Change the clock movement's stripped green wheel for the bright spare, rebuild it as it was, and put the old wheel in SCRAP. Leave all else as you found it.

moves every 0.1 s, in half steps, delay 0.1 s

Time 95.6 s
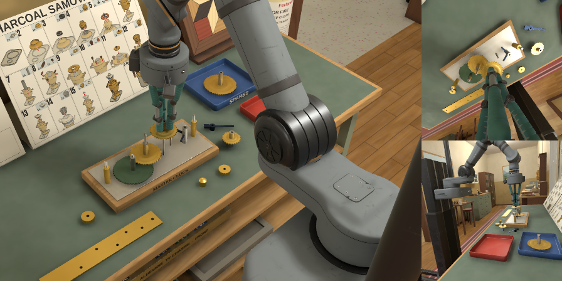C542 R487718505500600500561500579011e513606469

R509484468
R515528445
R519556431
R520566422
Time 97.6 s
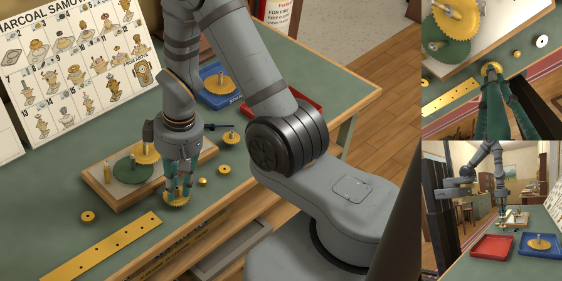C542 R495743475500600500561500579024e503611466

R497440505
R488422514
R472422539
R457436565
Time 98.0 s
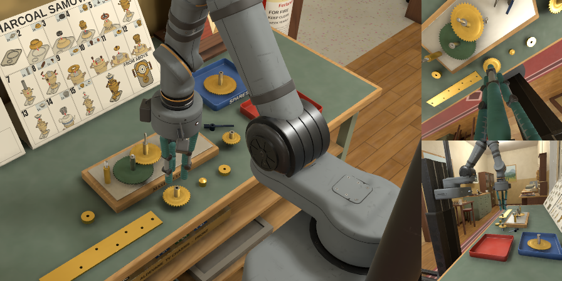C542 R492728479500600501561500579024e510602459

R445460579
R442478584
R448490574
R458496559
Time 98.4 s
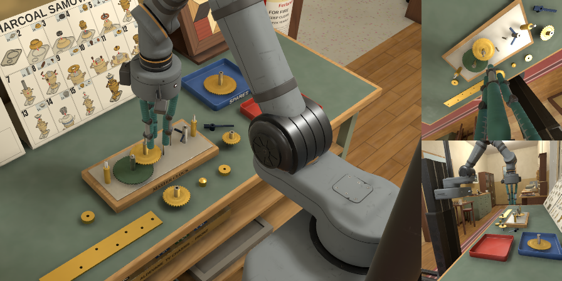C542 R479721497501600499561500579024e508606465

R471500541
R482502527
R491502513
hold
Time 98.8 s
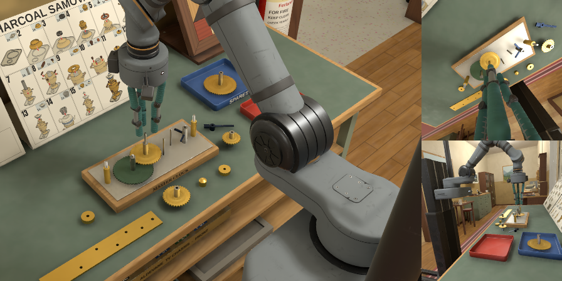C542 R476722502500600500561500579024e506610468

hold
hold
R500512500
R502526501
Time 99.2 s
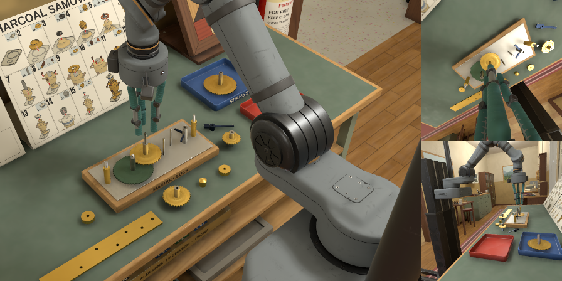C542 R476723502500600500561500579024e506610468

R502542501
R499550502
R500550500
R500546500
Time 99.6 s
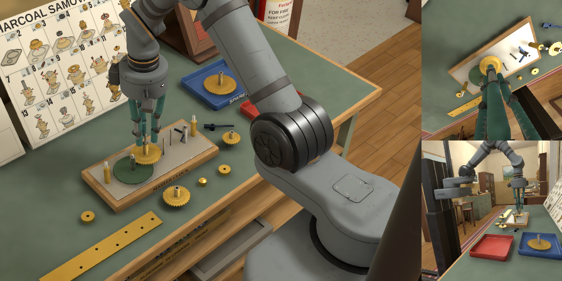C542 R476733502500600500561500579024e503616472

R500536500
R500522500500500500484
R500510500
R500506500
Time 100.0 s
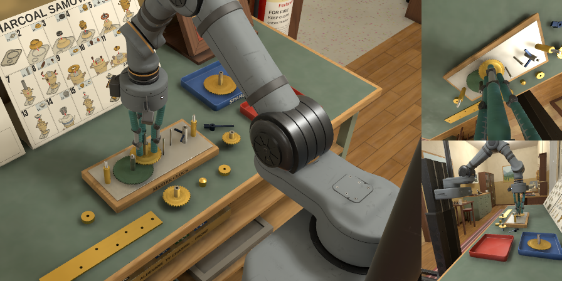C542 R476738502500600500561500579019e501619473

hold
hold
hold
R499500502500500500496
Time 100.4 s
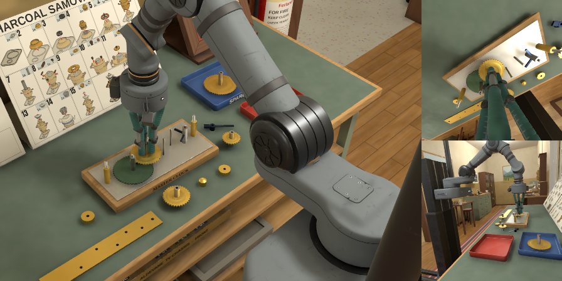C542 R476738502500600500561500579011e501620474

hold
hold
R500496500
R500490500
R502474501
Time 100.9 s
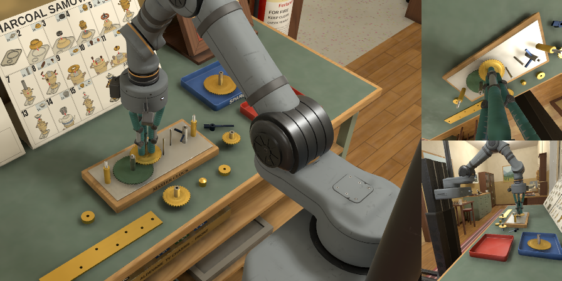C542 R476738502500600500561500579011e501619473

R502456501
R500432500
R500414500
R500408500
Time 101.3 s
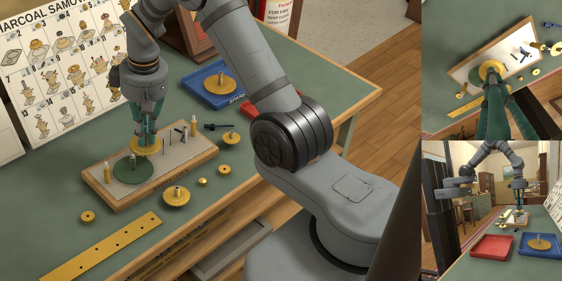C542 R476727502500600500561500579011e505611469

R497418498500500500500
R476450486
R452484471
R428510457
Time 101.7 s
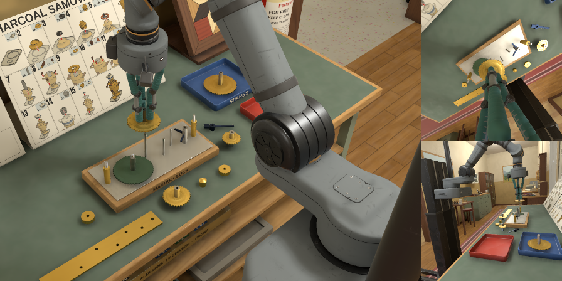C542 R473712500500600500561500579011e506607464

R413524450
R410532447
R412538448
R413546450
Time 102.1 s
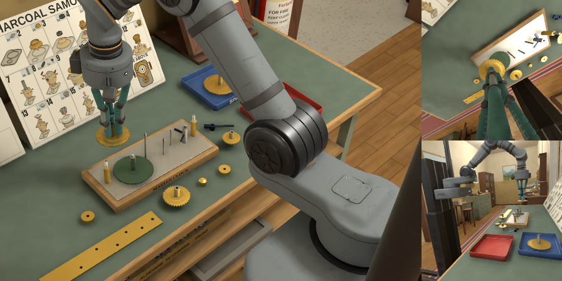C542 R453719488501600500561500579011e492614458

R418554453
R427564458
R438572466
R459570478
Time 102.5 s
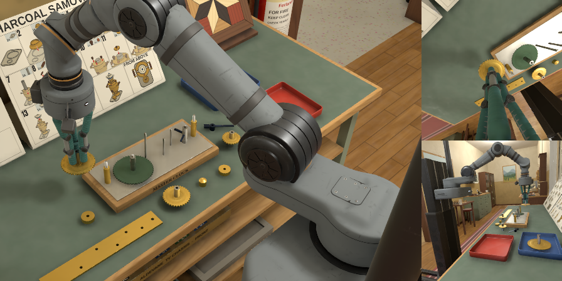C542 R438731479501600500561500579011e479628454

R481562489
R496546499
R501532503
R502520501
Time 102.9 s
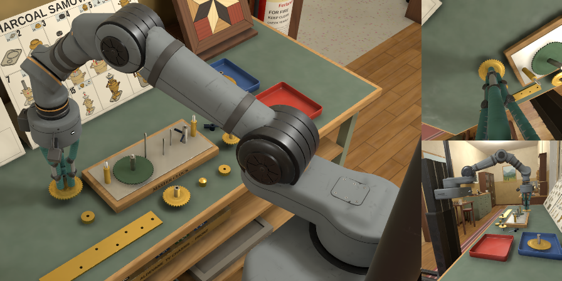C542 R434744477500600500561500579011e475635454

R500514500
hold
hold
R502500501500500500513
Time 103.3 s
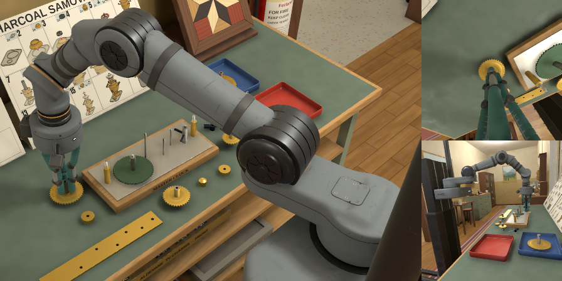C542 R434746477500600500561500579011e475636454

hold
hold
R500496500
R500484500
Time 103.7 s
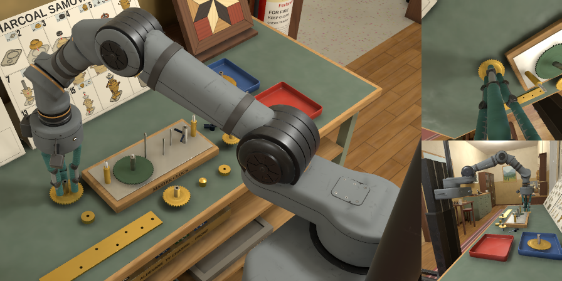C542 R434746477500600500561500579024e475636454

R500468500
R503446499
R509428504
R533426512
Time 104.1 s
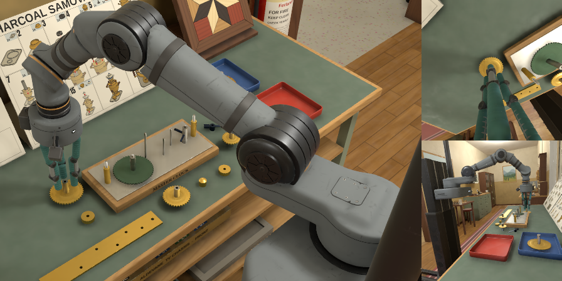C542 R435735478499600500561500579024e478628453

R560436521
R581456530
R592476535
R594494536
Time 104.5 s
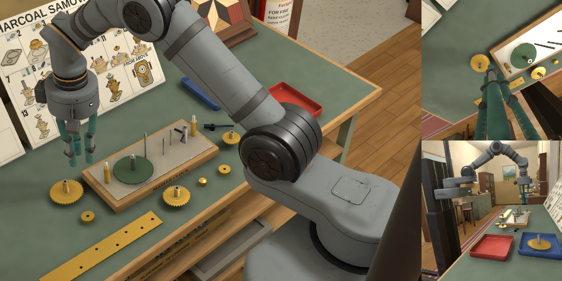C542 R448725482499600500561500579024e490615456

R589504533
R574510525
R558512522
R537514513
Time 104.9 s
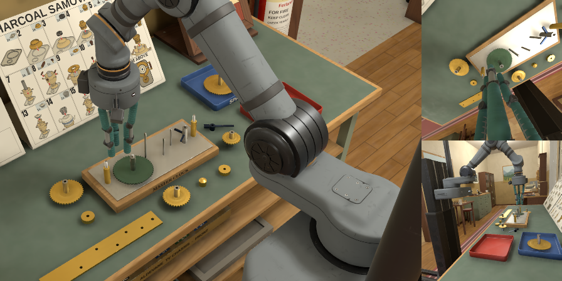C542 R466726489499600500561500579024e499611462

R522514507
R509508504
hold
R500500500
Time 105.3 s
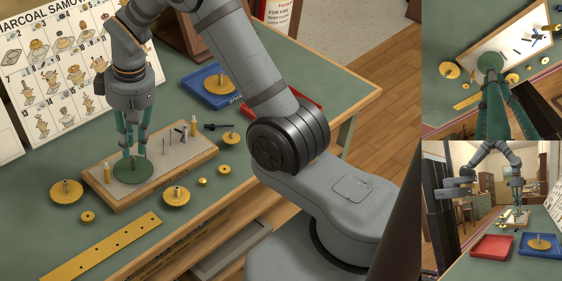C542 R470728491500600500561500579024e500611463

hold
R498502499
R498512499
R498524499
R500536500
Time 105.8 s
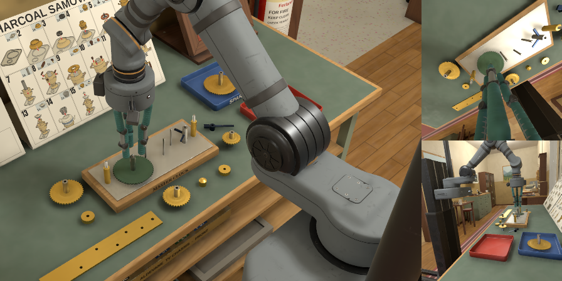C542 R470730491500600500561500579024e499613464

R500540500
R500534500
R500522500502500501484
R500512500
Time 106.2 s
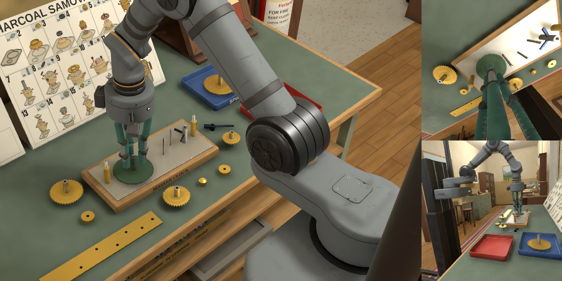C542 R470737491500600500561500579024e496617466

R500506500
R500502500
hold
hold
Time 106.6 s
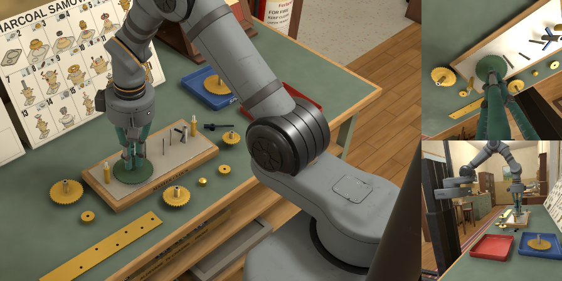C542 R470738491500600500561500579011e496617466

R500500500500500500496
hold
hold
R500496500
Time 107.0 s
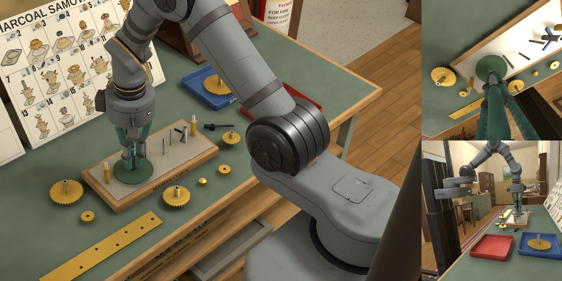C542 R470738491500600500561500579011e496617466

R500490500
R500476500
R500460500
R500436500
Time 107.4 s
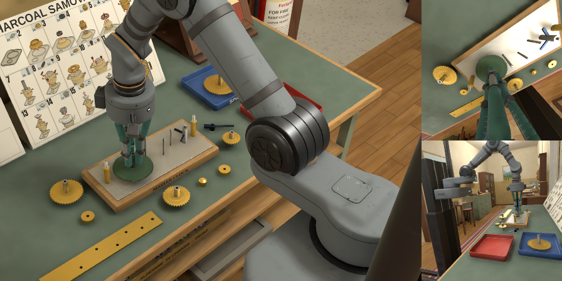C542 R470734491500600500561500579011e498614465

R500420500
R498412499e525458466
R503416499
R517436511
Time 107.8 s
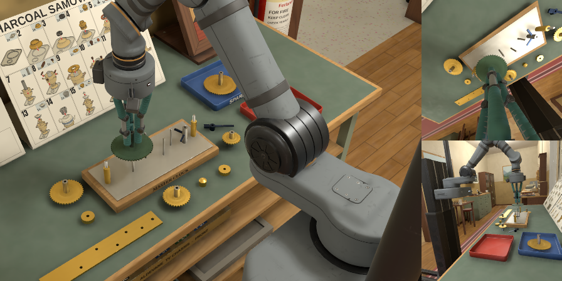C542 R470716490499600501561500579011e504605458

R536460526
R559480544
R574492554
R581500559
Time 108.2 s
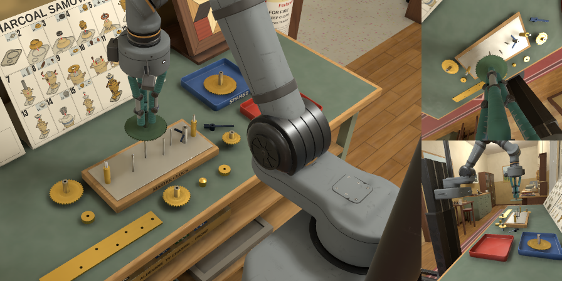C542 R481710499500600500561500579011e512602462

R583504563
R584508561
R584510561
R584512561
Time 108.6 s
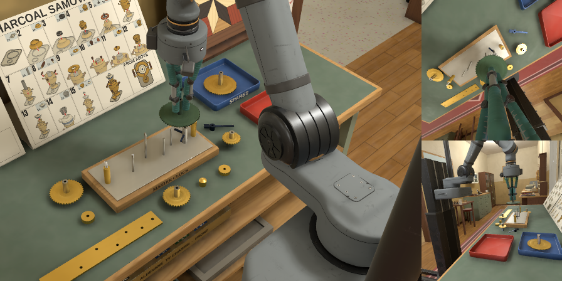C542 R500712512500600500561500579011e523603471

R583514560
R583514560
R583516560
R584516561
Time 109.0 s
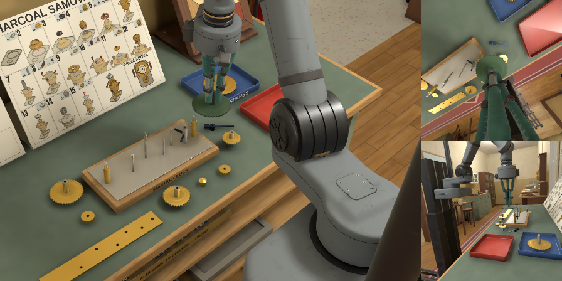C542 R518716526500600500561500579011e533606481

R584518561
R583520560
R583520560
R581522559
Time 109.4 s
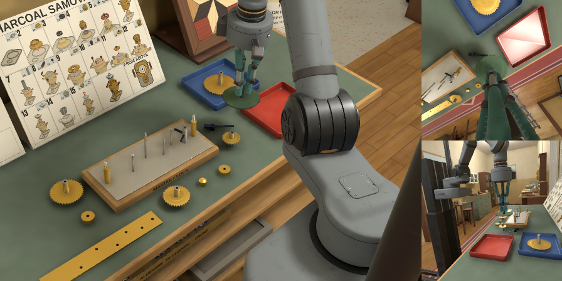C542 R536720539500600499561501579011e545613492

R580524560
R578524559
R574524554
R562526544
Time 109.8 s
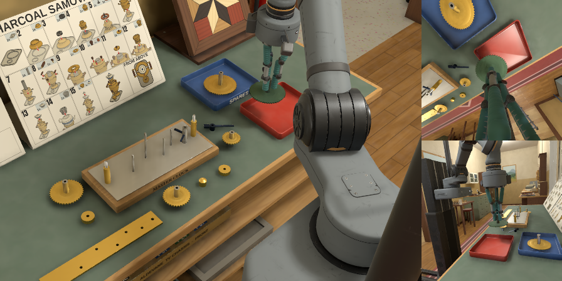C542 R553726552500600499561501579011e556623501

R549524535
R531520525
R519516515
R507508507
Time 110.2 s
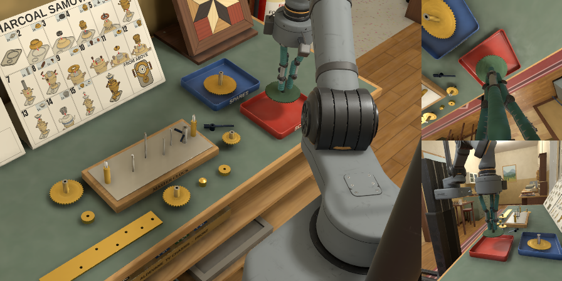C542 R561731557500600500561500579011e561630505

hold
hold
hold
R500514500
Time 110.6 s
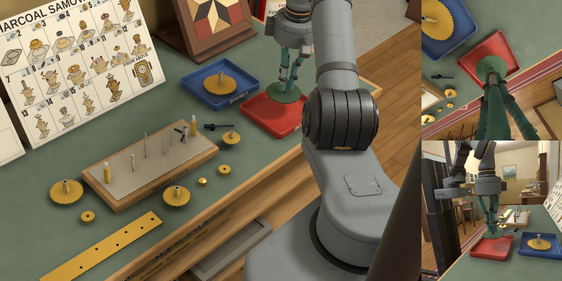C542 R561731558500600500561500579011e561630505

R500532500
R498544499
R498548499
R500540500
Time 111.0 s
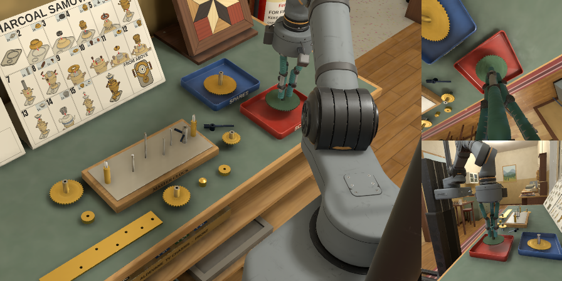C542 R561740558500600500561500579011e561635507

R502528501
R500518500
R500512500
R500506500
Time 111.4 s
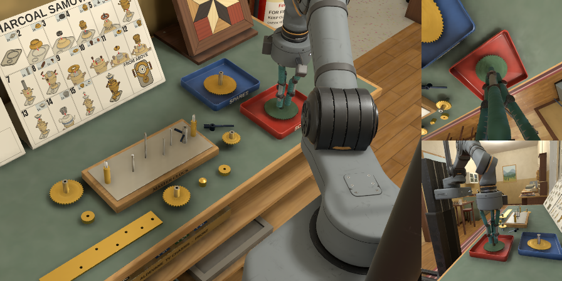C542 R561745558500600500561500579011e561638508

hold
hold
R500500500500500500513
hold
hold
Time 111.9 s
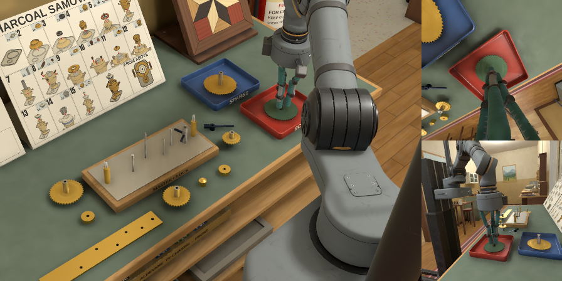C542 R561745558500600500561500579017e561638508

R500496500
R500484500
R500472500
R498458499
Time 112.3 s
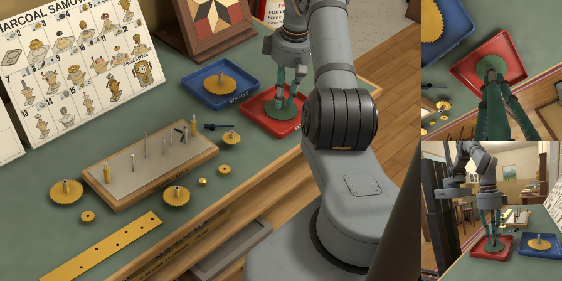C542 R561743558500600500561500579024e561636508

R493450503502502501510
R474458514506504502500
R455474528511504502500
R433486539512504503500
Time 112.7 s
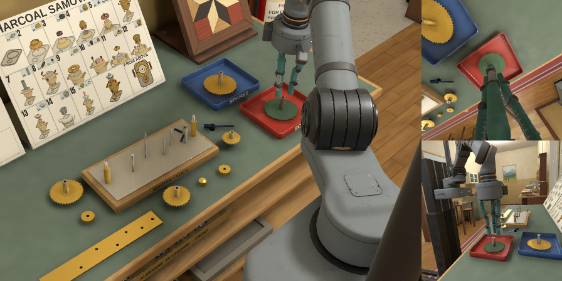C542 R557734560499600504563498578033e558631505

R422494549512506503500
R415498552512506503500
R415502552512506503500
R416504550514504504500
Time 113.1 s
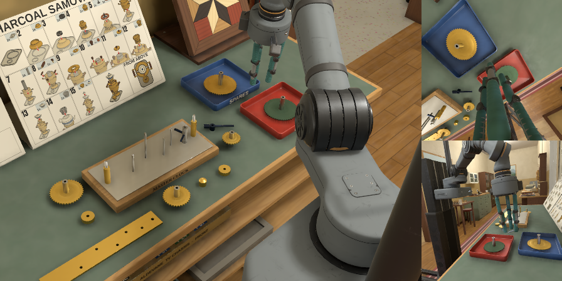C542 R540732570497599513566493575034e548638507

R426506547514504504500
R437504540513506506500
R451504534513506506500
R468504527514504504500
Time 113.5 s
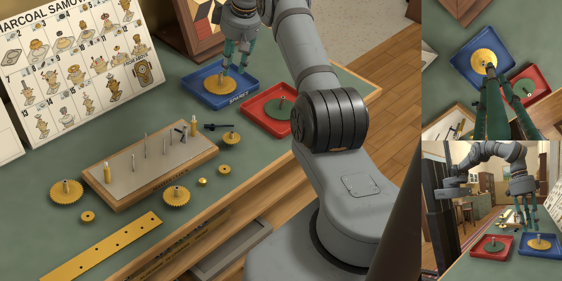C542 R525733579494598521570489571034e541647507

R477502516512504503500
R490500508508504503500
hold
R502500501502500501500
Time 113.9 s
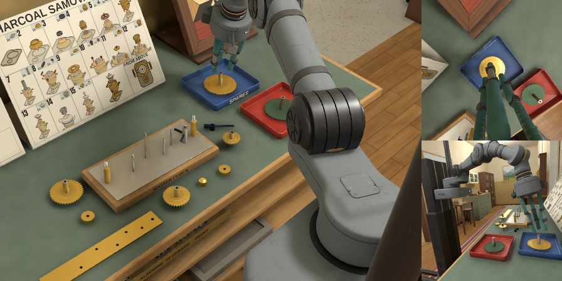C542 R521734582493596528572485568034e539645507

hold
hold
R499514502
R499528504502500501500
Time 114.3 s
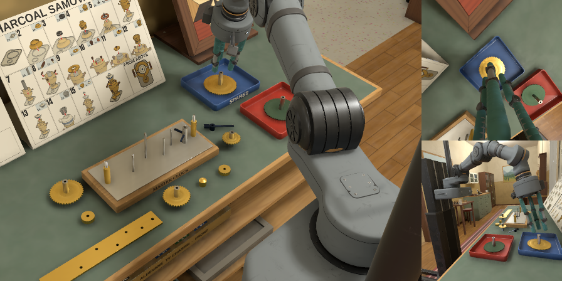C542 R521734582493596529572485568034e539645507

R499542504
R500548500
R500540500
R500528500500500500474
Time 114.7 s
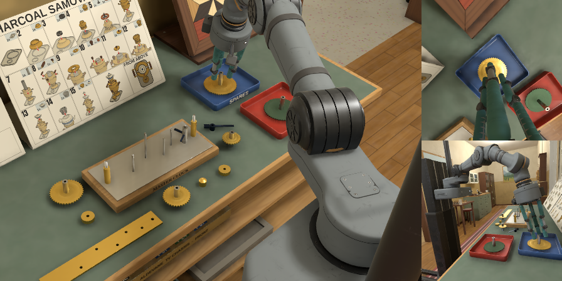C542 R521744582492595529572485568034e539651508

R500514500
R500506500
hold
hold
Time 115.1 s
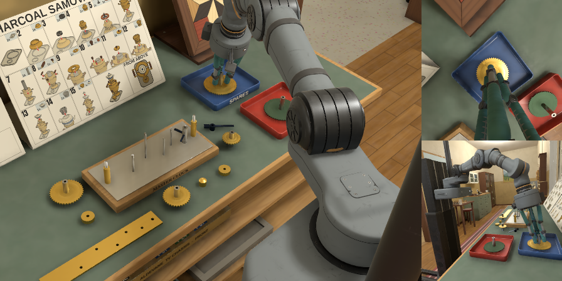C542 R521746582492595529572485568015e539653508

hold
hold
hold
hold
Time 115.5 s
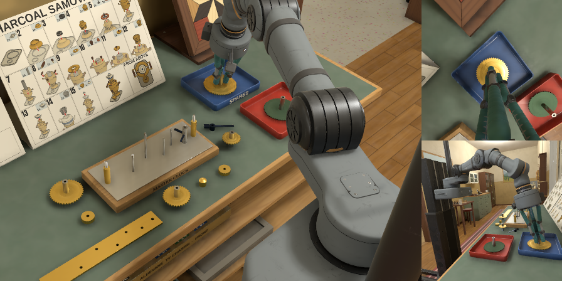C542 R521746582492595529572485568015e539653508

R499484502
R500466500
R499442497
R495428489
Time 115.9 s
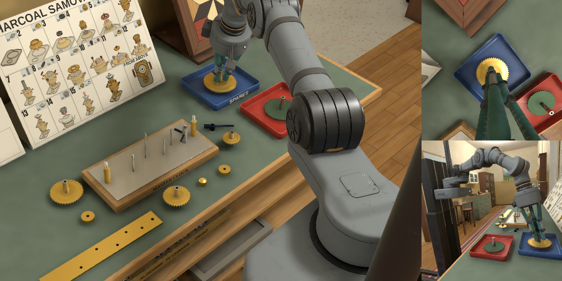C542 R521739582492595529572485568015e539647507

R481426468
R468436443
R459446425
R453454416
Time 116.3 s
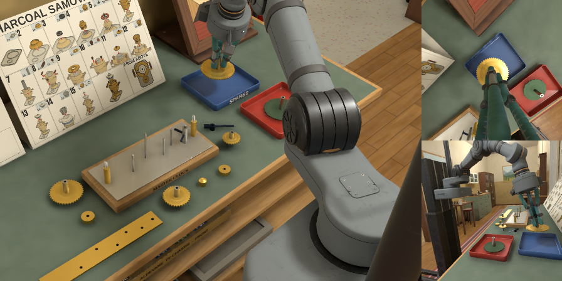C542 R516727574492595530572485568015e535628499

R452462413498500499500
R451466412
R449470411
R450474409
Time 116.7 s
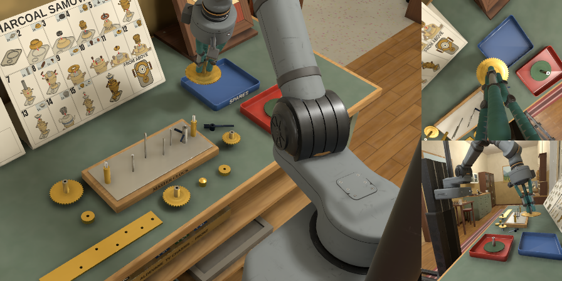C542 R505719555492595530572485568015e527613485

R450478409
R449480411
R447480410
R448482408
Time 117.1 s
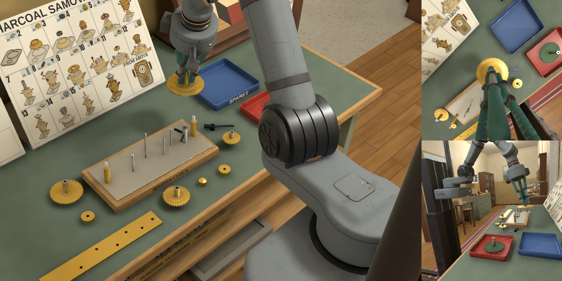C542 R493713533492595530572485568015e520604471

R448486408
R448490408
R447492410
R447494410
